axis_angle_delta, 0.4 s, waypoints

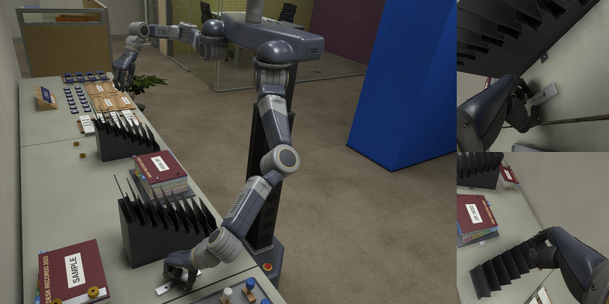R 428 -308 318, -1 0 -100, 82 57 0, 15, tips 19 56 117, 22 86 128, 4 86 125, -10 38 58, -21 38 54. L 519 474 -1, 34 10 -94, -29 96 0, 9, tips 18 -29 106, 18 -64 108, 6 -44 67, -10 -40 59, -21 -40 54. Base. Camera 742 1070 795, -45 -74 -49, -87 48 6

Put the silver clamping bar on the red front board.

right position: 0.0 0.0 0.0; gripper: 1.5; thumb: 0.0 0.0 0.0; index: 0.0 0.0 -0.1; middle: 0.0 0.0 0.0; ring: 0.0 0.0 0.0; little: 0.1 0.0 0.0
left position: 0.0 0.0 2.5; rotation: 0.63 0.75 0.20 0.1; gripper: 0.5; thumb: 0.0 -0.1 -0.1; index: 0.0 0.3 -0.2; middle: 0.0 -0.1 -0.3; ring: 0.0 -0.1 -0.2; little: 0.0 -0.1 -0.2
base: 0.0 0.0 0.0
